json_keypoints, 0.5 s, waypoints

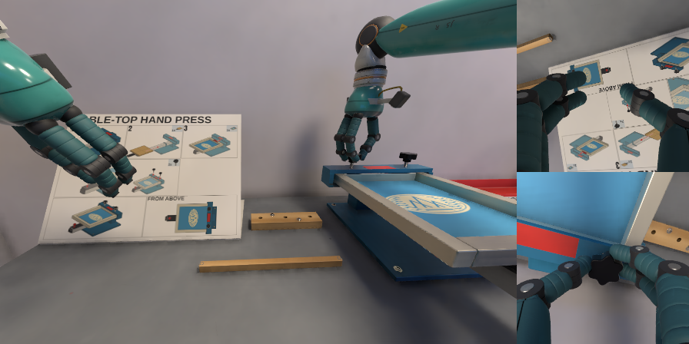R 594 -262 991, 0 1 -100, -32 95 1, 21, tips 0 -19 144, 12 15 145, -12 23 146. L 431 193 997, 46 -11 -88, 36 93 7, 34, tips 0 26 145, 12 -25 146, -12 -25 146. Base. Camera 201 -5 1071, 96 -5 -29, -5 -100 0
{"right": {"points": [594.4, -263.3, 1111.0, 600.6, -281.4, 990.8, 587.6, -243.1, 991.2], "thumb": [0.0, -18.8, 143.9], "index": [11.5, 14.8, 145.1], "middle": [-11.5, 22.9, 146.3]}, "left": {"points": [376.0, 206.5, 1102.6, 440.5, 217.8, 998.5, 420.9, 167.8, 994.9], "thumb": [0.0, 26.4, 145.2], "index": [11.5, -24.7, 146.4], "middle": [-11.5, -24.6, 146.3]}, "base": [0.0, 0.0, 0.000]}

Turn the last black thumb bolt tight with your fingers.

{"right": {"points": [599.7, -259.5, 1113.0, 603.1, -271.0, 992.9, 597.7, -246.1, 993.1], "thumb": [0.0, 8.9, 129.6], "index": [11.5, -1.2, 138.1], "middle": [-11.5, -3.1, 136.3]}, "left": {"points": [376.6, 206.7, 1101.9, 441.1, 218.1, 997.8, 421.4, 167.9, 994.1], "thumb": [0.0, 25.6, 145.1], "index": [11.5, -24.4, 146.3], "middle": [-11.5, -24.3, 146.2]}, "base": [-0.1, -0.1, 0.000]}
